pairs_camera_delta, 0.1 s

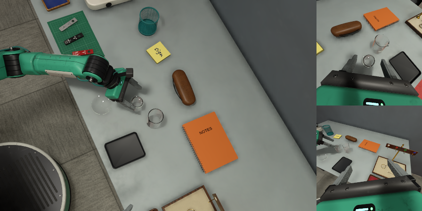R -35 330 899, 51 -41 76, 82 51 -27, 110. L -87 -32 1187, 56 43 71, -27 90 -33, 73. Camera 1218, 13 -31 -94

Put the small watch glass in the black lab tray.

R: position x=+0 y=+0 z=+0 rotation rx=+0.0 ry=+0.1 rz=+0.0 | L: position x=+6 y=+8 z=+11 grip=-3
